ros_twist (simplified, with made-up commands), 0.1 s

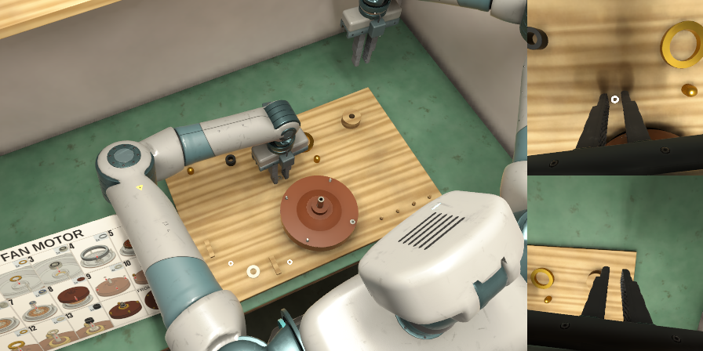R 680 -329 177, 0 0 -100, -9 -100 0, 19. L 527 -27 27, 0 0 -100, 5 -100 0, 21. Base. Camera 21 214 1128, 42 -16 -89, -41 -91 -3

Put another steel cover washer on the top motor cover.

right_twist: {linear: {x: 0.000, y: 0.000, z: 0.000}, angular: {x: 0.00, y: 0.00, z: 0.00}}
right_gripper: {position: 0.019}
left_twist: {linear: {x: 0.000, y: 0.000, z: 0.000}, angular: {x: 0.00, y: 0.00, z: 0.00}}
left_gripper: {position: 0.020}
cmd_vel: {linear: {x: 0.000, y: 0.000}, angular: {z: 0.00}}
